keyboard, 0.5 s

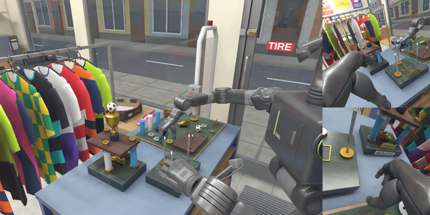R 34 625 966, 6 99 -16, -92 -1 -39, 32, tips 15 14 124, 15 79 126, 6 43 74, -10 41 65, -21 39 58. L 71 468 520, 8 82 56, 66 38 -65, 96, tips 15 12 123, 21 -106 124, 4 -106 125, -13 -107 122, -28 -104 102. Base. Camera 1606, 0 40 91, 100 0 0

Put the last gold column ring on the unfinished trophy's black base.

R> d13 f10 w86 i7 q7 j4
